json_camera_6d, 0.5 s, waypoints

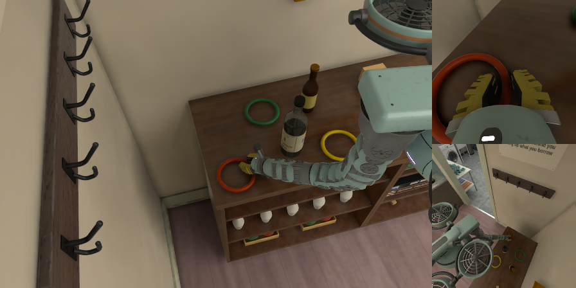R 128 75 1463, -56 -9 82, 67 -63 39, 25. Camera 1262, -7 -58 -81
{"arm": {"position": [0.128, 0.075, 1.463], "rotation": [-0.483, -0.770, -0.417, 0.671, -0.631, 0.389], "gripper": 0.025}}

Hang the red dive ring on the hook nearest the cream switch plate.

{"arm": {"position": [0.131, 0.073, 1.466], "rotation": [-0.492, -0.767, -0.413, 0.676, -0.635, 0.374], "gripper": 0.006}}
